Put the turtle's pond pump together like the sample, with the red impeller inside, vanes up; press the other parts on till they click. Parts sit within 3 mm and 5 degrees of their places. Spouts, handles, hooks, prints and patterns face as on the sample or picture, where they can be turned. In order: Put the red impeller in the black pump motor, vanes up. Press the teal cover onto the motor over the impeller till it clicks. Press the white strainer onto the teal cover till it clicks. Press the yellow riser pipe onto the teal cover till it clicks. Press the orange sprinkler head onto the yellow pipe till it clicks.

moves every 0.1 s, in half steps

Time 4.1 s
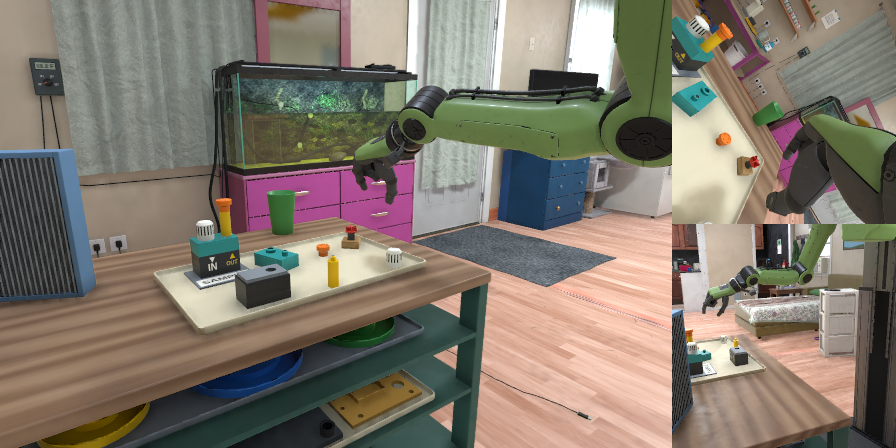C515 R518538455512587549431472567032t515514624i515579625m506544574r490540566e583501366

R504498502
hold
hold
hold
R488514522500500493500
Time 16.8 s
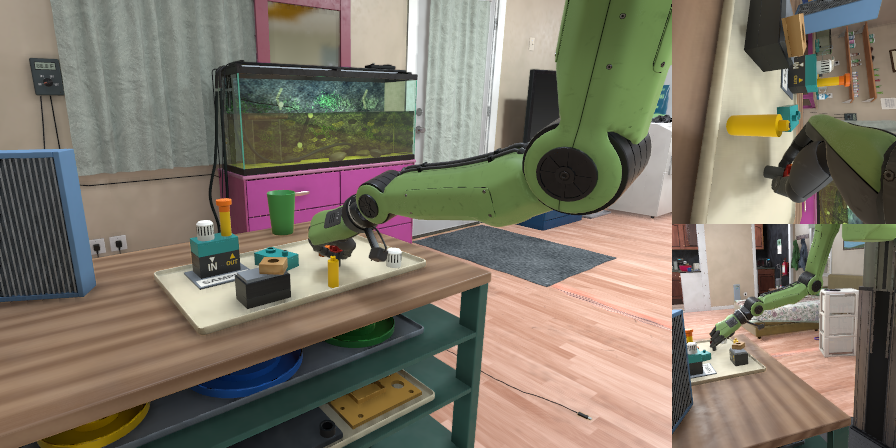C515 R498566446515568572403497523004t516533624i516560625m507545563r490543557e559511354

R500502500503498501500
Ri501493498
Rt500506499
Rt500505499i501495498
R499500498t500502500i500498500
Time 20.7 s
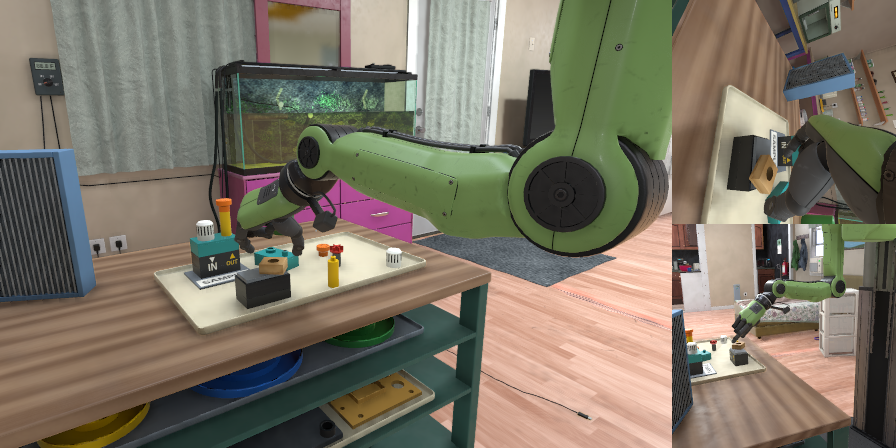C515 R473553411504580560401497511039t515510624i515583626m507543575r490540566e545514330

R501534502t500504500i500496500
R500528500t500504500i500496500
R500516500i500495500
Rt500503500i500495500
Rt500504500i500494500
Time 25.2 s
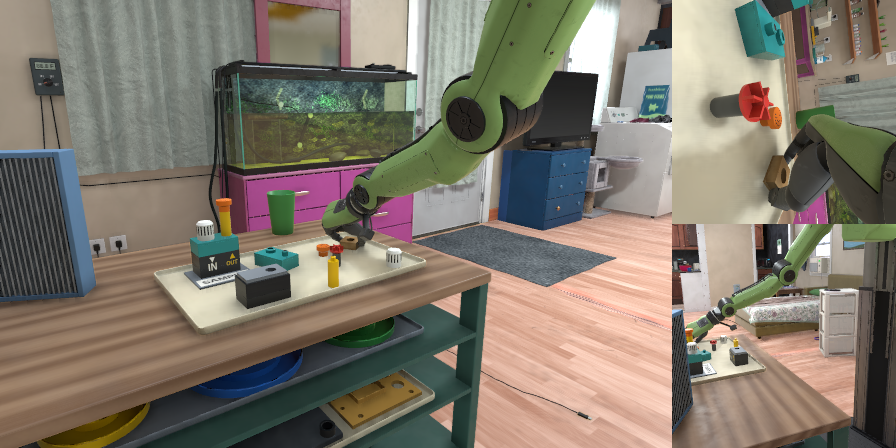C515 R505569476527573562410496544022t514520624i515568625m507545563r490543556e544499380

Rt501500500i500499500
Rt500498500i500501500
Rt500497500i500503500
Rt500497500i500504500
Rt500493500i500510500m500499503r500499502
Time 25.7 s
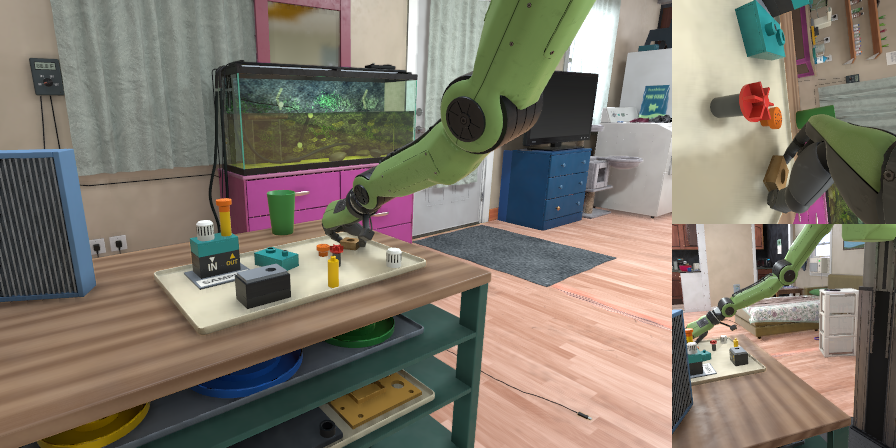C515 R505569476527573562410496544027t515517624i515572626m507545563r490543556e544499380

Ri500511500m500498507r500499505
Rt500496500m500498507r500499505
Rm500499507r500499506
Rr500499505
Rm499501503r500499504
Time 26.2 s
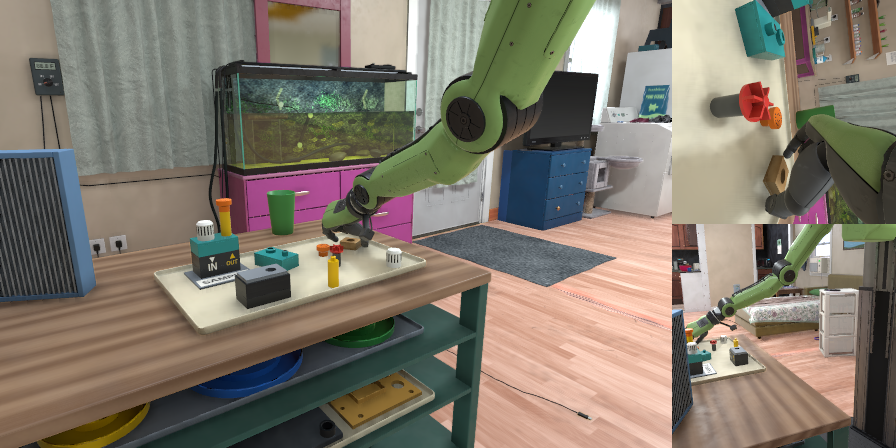C515 R505569476527573562410496544037t514511624i515582626m507543572r490541563e544499380

Rr500499503
R500488500m500500501
R500470500m500500501
R498452487498502501500
R490440463495504503500
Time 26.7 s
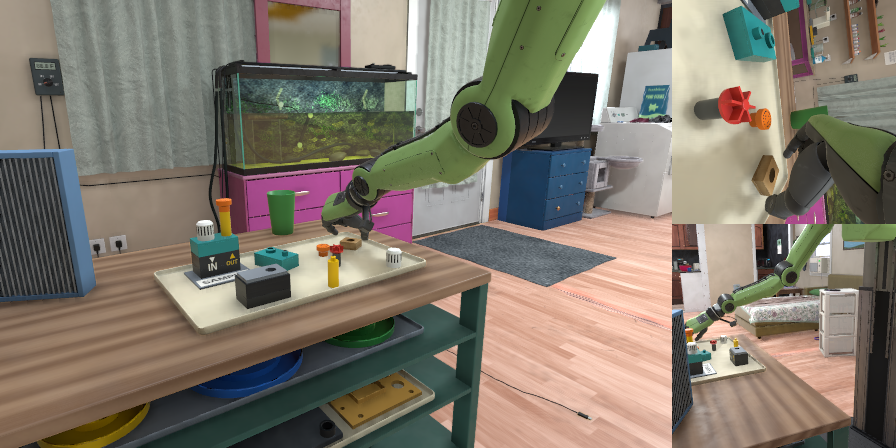C515 R505564476528574562411496545037t515511624i515582626m506544574r490540566e548501378

R483442435490504507500
R478452413487504509500
R476464403485504510500
R475472401485502510500
R478492421487502509500
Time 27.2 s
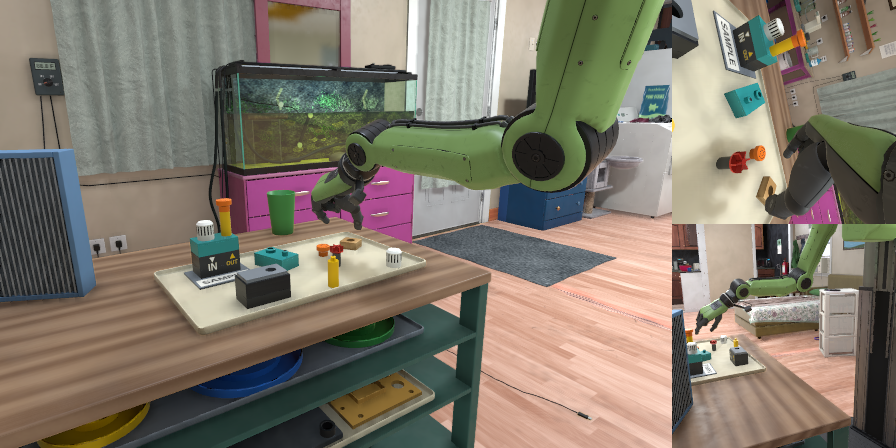C515 R500552454524582552412495548037t515511624i515582626m506544574r490540566e558508364

R487522451492500506500
R493534478
R496522493
R497506499500500500500
hold
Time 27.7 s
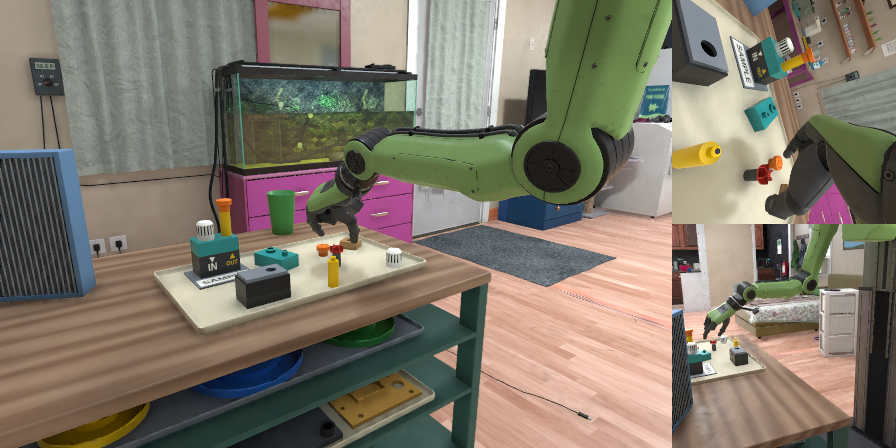C515 R498557447521585549412494548037t515511624i515582626m506544574r490540566e558510359

hold
hold
R499514498500498500500t500504500i500496500
R499528496t500505500
R501536494499498498500i500496500
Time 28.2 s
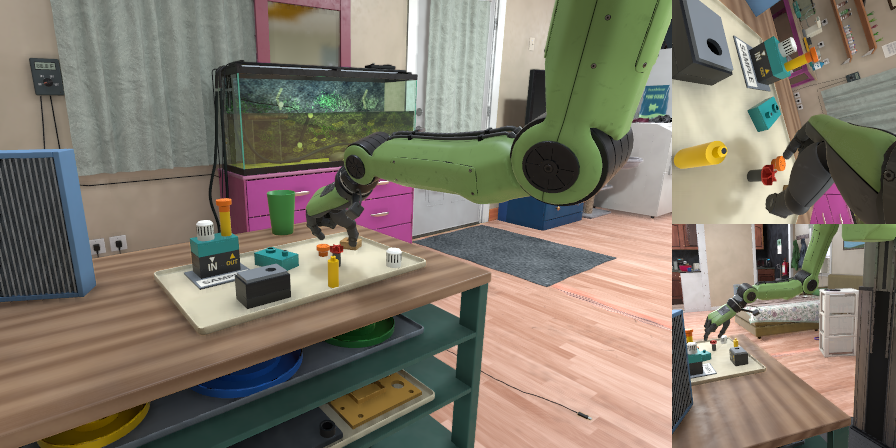C515 R498560447521585549412495547033t515514624i515580626m506544574r490540566e557510359

R502536499t500504500i500495500
R500530500500498500500t500504500i500494500
R500524500i500494500
Rt500504500i500494500
R500504500t500504500i500494500
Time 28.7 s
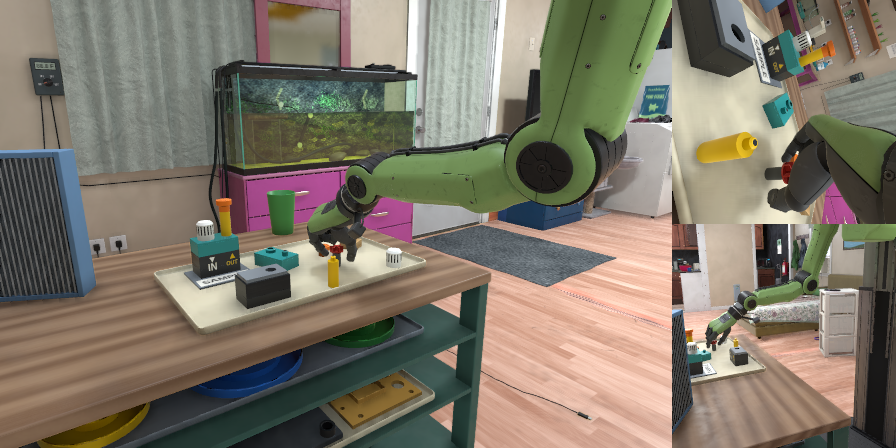C515 R498566447521585549411495546024t515519624i515573626m506544574r490540566e556510359

Rt500504500i500493500
Rt500504500i500493500
Rt500504500i500493500
Rt500504500i500493500
Rt500505500i501493500
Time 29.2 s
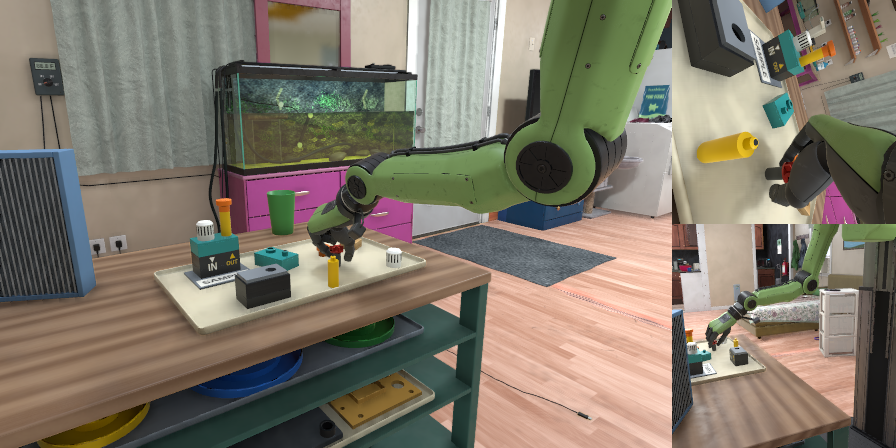C515 R498566447521585549411495546013t515525624i515563626m506544574r490540566e556510359

Rt500505500i501493500
Rt500505500i501493500
Rt500505500i501493499
Rt500504499i501494498
Rt501510497i502489496m500500498r500501498
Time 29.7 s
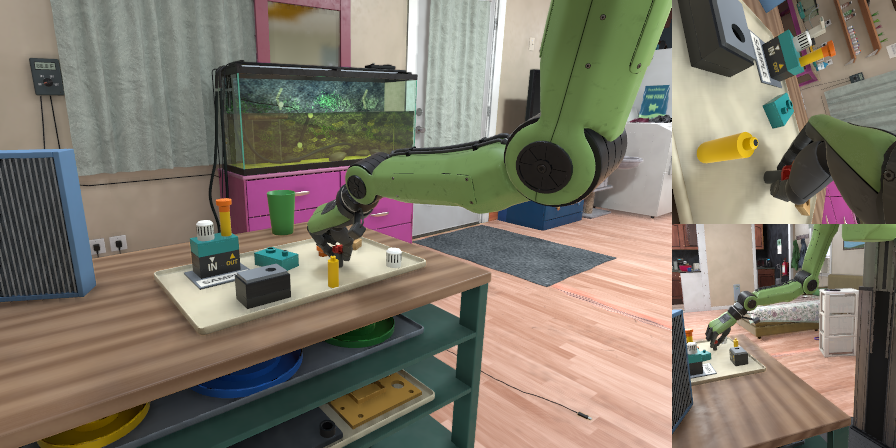C515 R498566447521585549411495546007t515528625i516556626m506544574r490540566e556510359

Rt502516495i503485494m500500497r500500497
Rt502517495i502485494m500500497
Rt501514496i501486495m500500497r500500497
Rt501509498i500491497m500500497r500500497
Rm500500497
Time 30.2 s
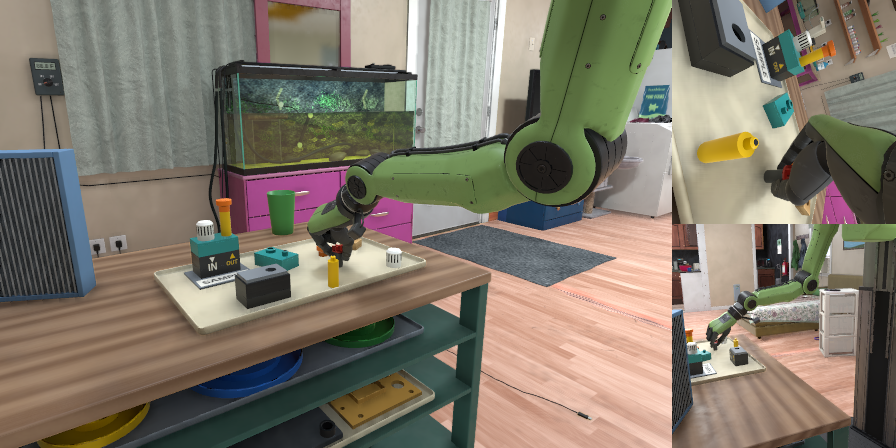C515 R498567447521585549411495546005t515529624i516556626m506544569r490540561e556510359

Rm500500497r500500497
R499496498m500500497
R498480497
R493462493498502501500m500500497r500501498
R476450475497500502500
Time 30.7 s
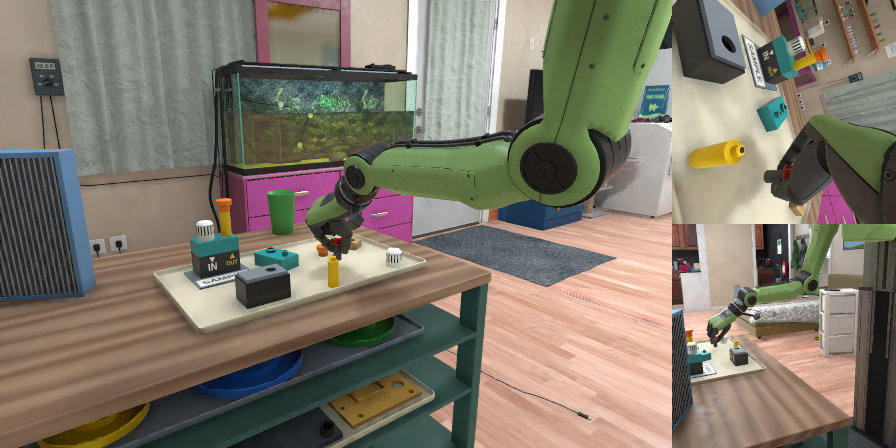C515 R497561446521585548412495547006t515529624i516556626m506544565r490541558e556510358

R458448451493496504500
R442454431492494506500m500501499r500501499
R435458423488492508500
R432464420486492507500t502509498r500501499
R432468420484492508500m500500499
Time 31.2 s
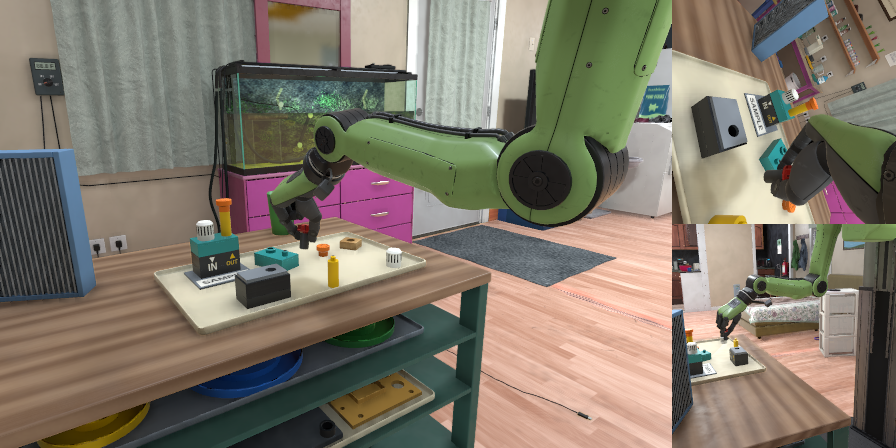C515 R481550427513590541409494542006t515529624i516556626m506545564r490542557e550513349

R434476422484492508500
R438486428484494508500
R459512453489496505500
R479532480495498503500
R494530494
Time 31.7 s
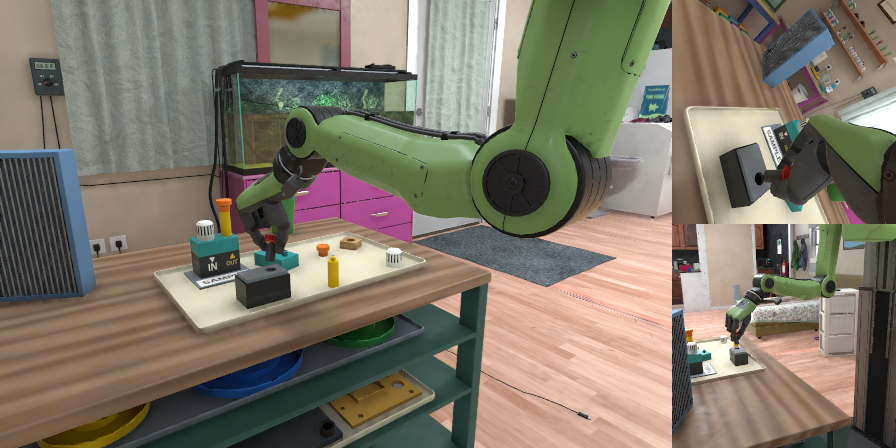C515 R471552415507594533408493539006t515529624i516556626m506545563r490542556e541513340

hold
hold
hold
R499502498
R499508498499498498500
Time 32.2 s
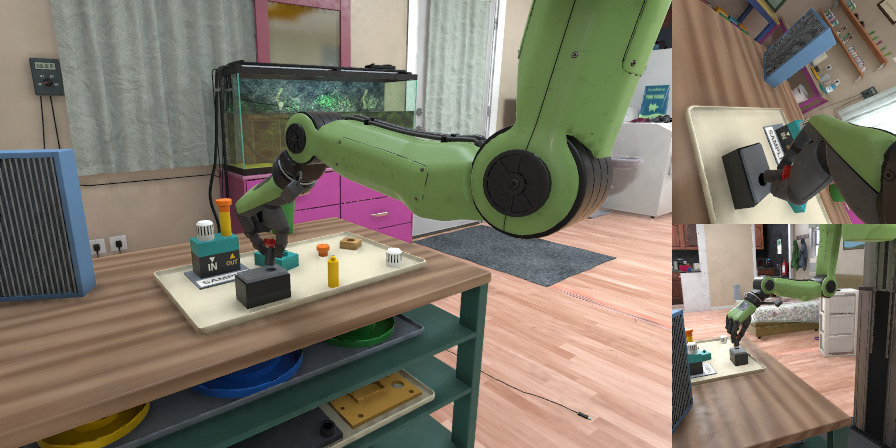C515 R470553414507594533408493539006t515529624i516556626m506545563r490542556e541513339

R500510500
R500508500
R500506500
R501506502502498499500
R501506502503496498500
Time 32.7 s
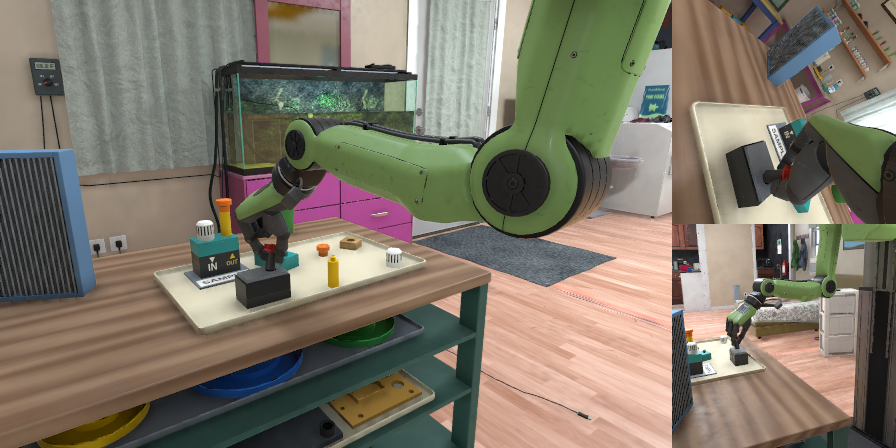C515 R470555414508594534408494538006t515529624i516556626m506545563r490542556e541513340

R501504502505496497500
R499506498509490496500
R498508494516484494500
R498510489520480494500
R498508489523480494500
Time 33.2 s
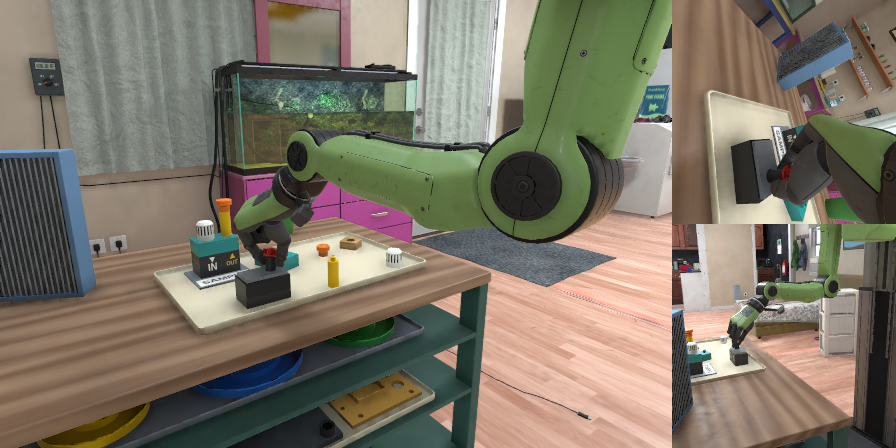C515 R470557414507589546403494525006t515529624i516556626m506545563r490542556e542514337

R499508491524480496500
R501508490526482495500
R500506493519486497500
hold
R499502498502498499500t501509498
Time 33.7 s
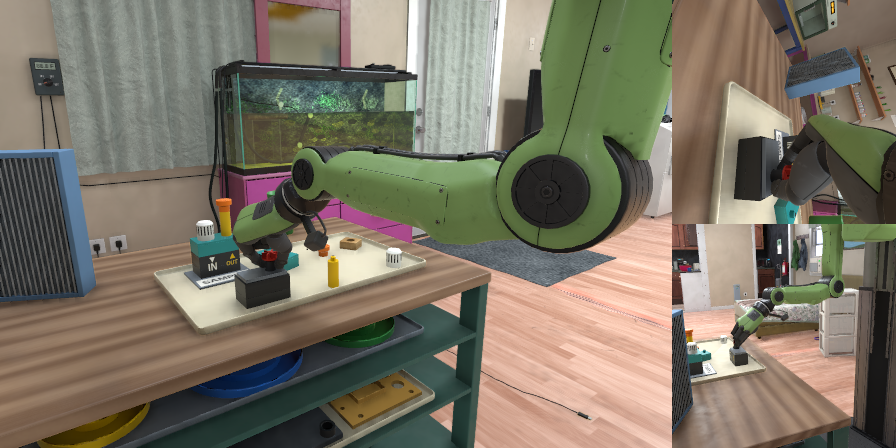C515 R470558413503580559401494513006t515529624i516556626m506545563r490542556e544514332

hold
Rt502511497i502489496
Rt501506499i501494498
R500498500t501500500i500499500
Rt500498500i500501500
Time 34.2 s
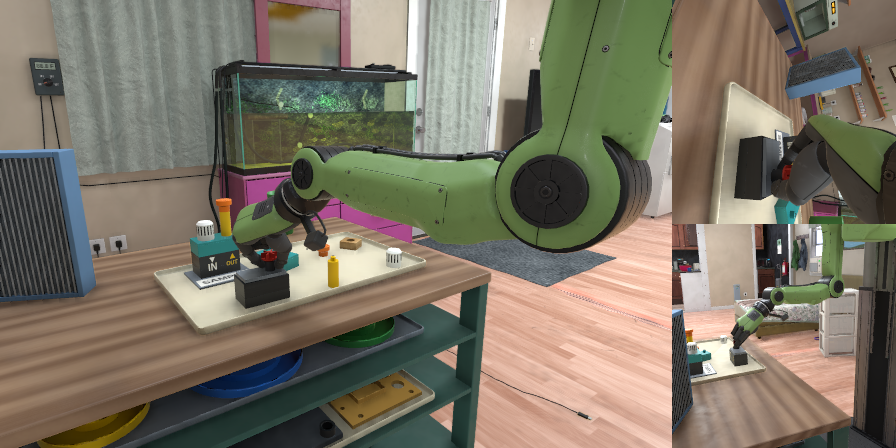C515 R470558413503581559401495513007t515529624i516557626m506545563r490542556e544514332

R500498500t500497500i499502500
Rt500496500i500504500
Rt500492500i499512499m500500502r500499502
Rt500486500i499519499m500499505r500499505
Rt500480500i499524499m500499504r500499505
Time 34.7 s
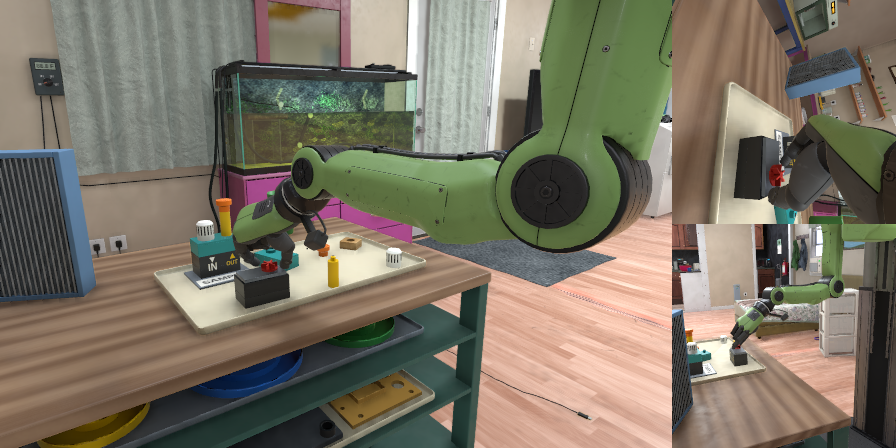C515 R470558413503581559401494513026t514517625i515572626m506544566r490541560e544514332

Rt501475500i500526500m500499507r500499506
Rt501475499i501526500m500500506r500499505
R500490500t501482498i501519499m500500506
R500472500t500491498i500512497
R503460512497504502500r500500501
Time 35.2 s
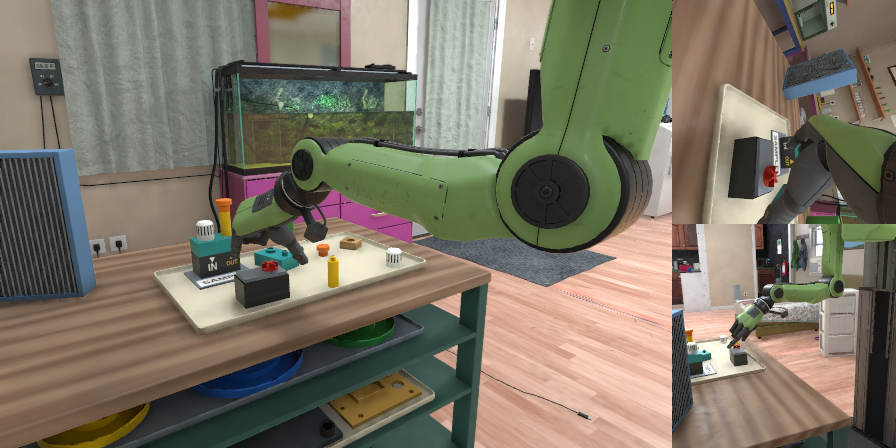C515 R470554413503581559401494513069t515489623i515602625m506544574r490540565e544514332

R506458534491512504500
R509468557486520504500
R509484571482526505500
R509498575480530506500
R509500578482530505500
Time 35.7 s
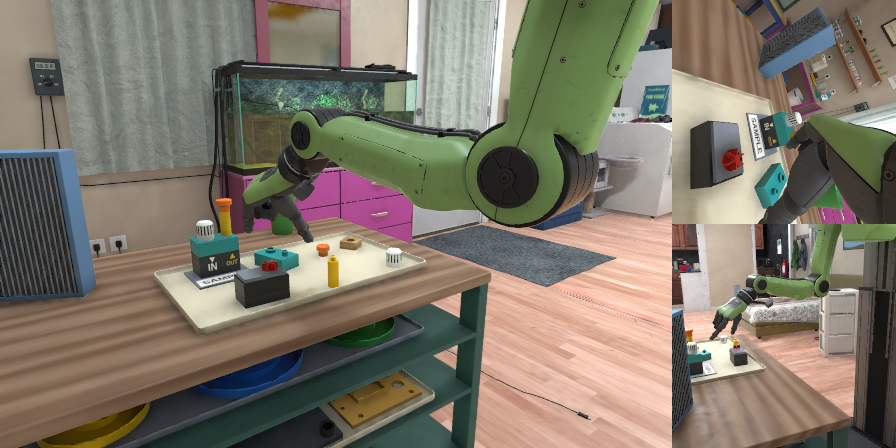C515 R472549428510589545406493534069t515488623i515601625m506544574r490540566e542513346

R508502577482530505500
R503502577482532505500
R494506574481530503500
R477508570481526503500
R474518555483520504500
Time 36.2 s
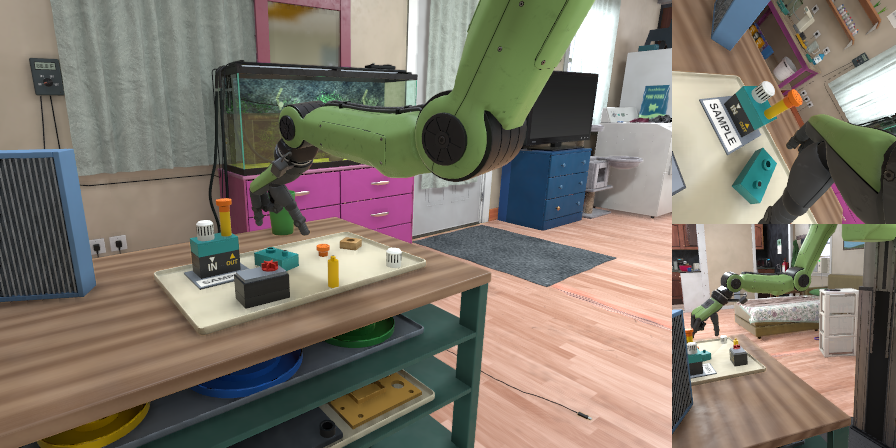C515 R470551446516595526418498558069t515488623i515601625m506544574r490540566e533505366

R481534532489512502500
R491536511
R497518502498500501500
hold
R500500500500500500500
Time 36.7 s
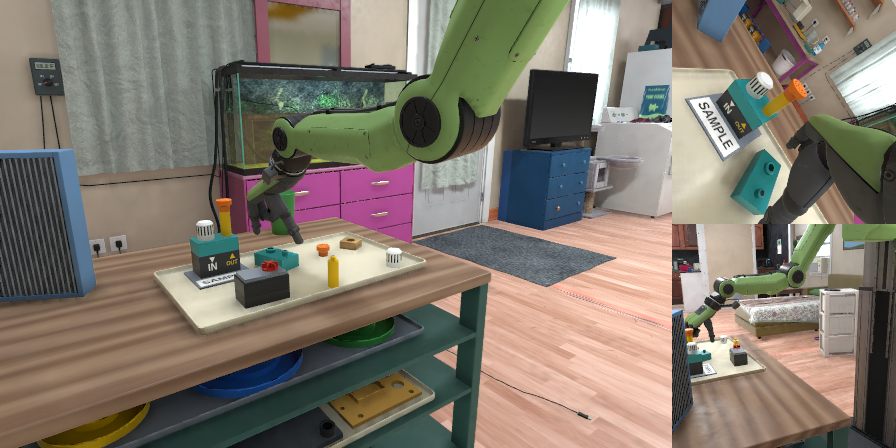C515 R468556449516596522421500561069t515488623i515601625m506544574r490540566e528501371

hold
hold
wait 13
R500514500t500509501i500496500
R500530500498500501500i500496500
R499540498t500507501i500497500
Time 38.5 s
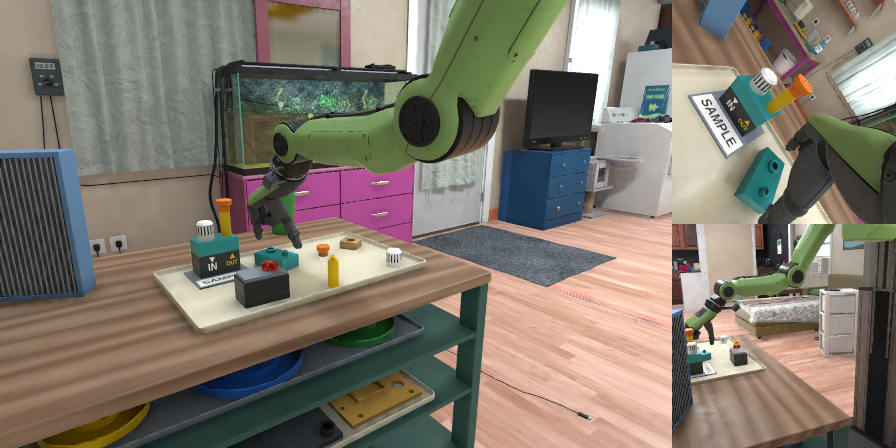C515 R469560449516596521421500561060t515495624i515595627m506544574r490540566e528501371

R498540501i500502499
R500534500
R500526500i500504498
Rt500506501
Rt500511501i500498500m500500497r500500498
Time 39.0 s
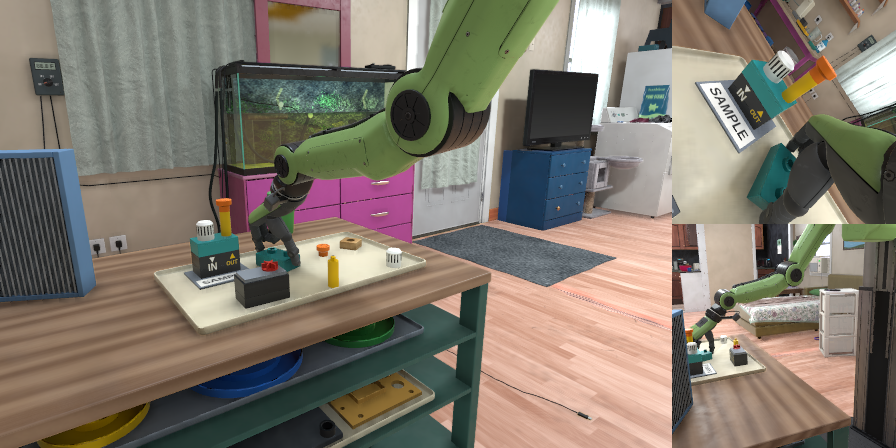C515 R468567449516597521421500561056t515497624i515593627m506544574r490540566e526499372

R500500500t500509501i500501500r500500497
Rt500507500i500499500m500500497
R500498500t500508500i500498500m500500497r500500497
R503486501498502501500t500507500i500493501m500500497
R510470501498506501500t500509500i500490501r500501498
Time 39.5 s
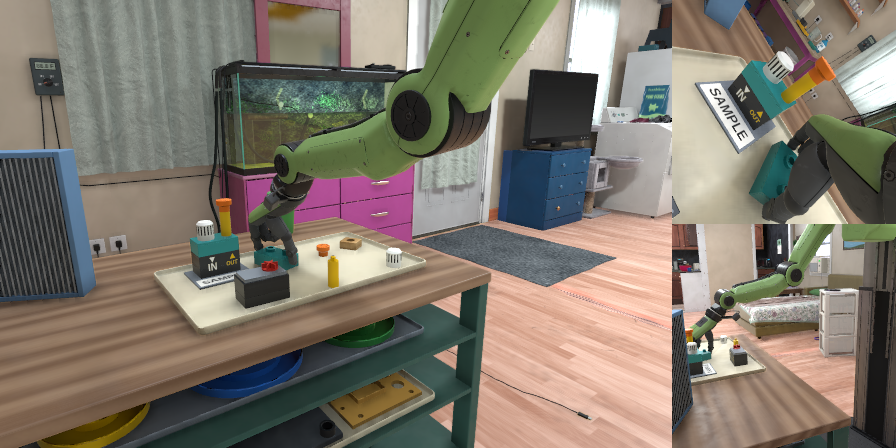C515 R468566449516597520421500561049t515505625i515594627m506544569r490540562e527500372

R526462499495514503500t500510500i500488501
R540462499491522504500t501512500i501488501m500500499r500501499
R551466497489528505500t501514500i501488501
R555466497489530505500t501515500i501487501r500500499
R558466493489532505500t500517499i500485500m500500499
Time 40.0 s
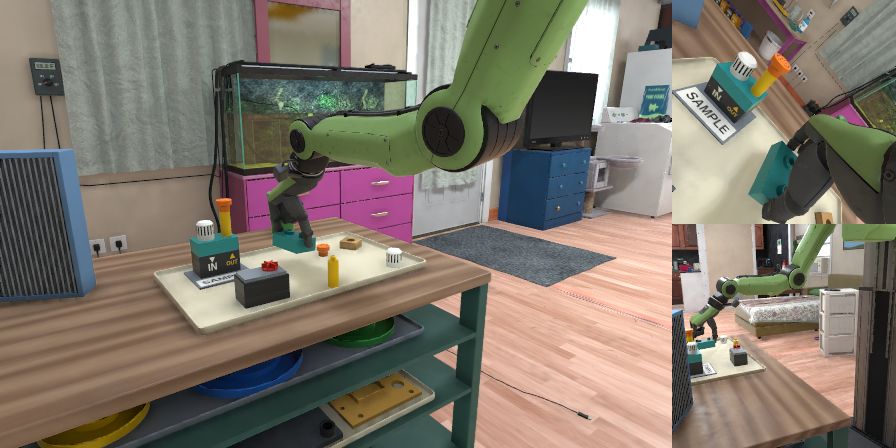C515 R479557448515598510434502576048t515504625i516591627m506544568r490541560e536503370

R557464491491532504500
R557466488491532504500t501519499i501483500r500500499
R555466490491532504500t501521499i501480500m500500499
R553466489492532503500t501522498i501478499r500501499
R550466488492530503500t501523498i501477499m500501499r500501499
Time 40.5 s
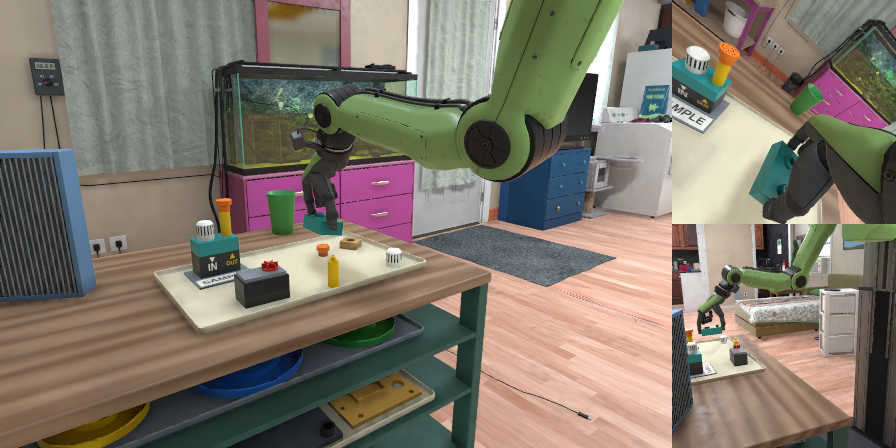C515 R493548445512599498459507591047t515505624i515591627m506544567r490542559e547505369

R544470490493526500500t501525498i501476499m500501499
R533474492494522499500t502526498i502474499r500500499
R518484498
R506494501499504498500t502528497i502472499m500500499r500500499
Rt502529496i502471498m500500498
